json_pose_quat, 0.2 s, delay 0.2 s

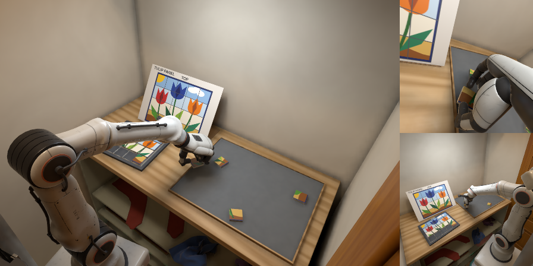R 546 -128 50, 9 8 -99, 76 -65 2, 25, tips 23 34 155, 24 96 157, 9 64 89, -14 61 80, -31 59 72. Base. Camera -213 -435 858, 73 28 -62, 39 -92 4
{"arm": {"position": [0.546, -0.128, 0.050], "rotation": [0.016, -0.905, -0.421, -0.058], "gripper": 0.025, "thumb": [0.023, 0.034, 0.155], "index": [0.024, 0.096, 0.157], "middle": [0.009, 0.064, 0.089], "ring": [-0.014, 0.061, 0.080], "little": [-0.031, 0.059, 0.072]}, "base": [0.000, 0.000, 0.000]}

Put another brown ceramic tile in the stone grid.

{"arm": {"position": [0.525, -0.025, 0.050], "rotation": [0.029, -0.857, -0.512, -0.054], "gripper": 0.010, "thumb": [0.024, 0.041, 0.153], "index": [0.025, 0.088, 0.154], "ring": [-0.014, 0.061, 0.079]}}
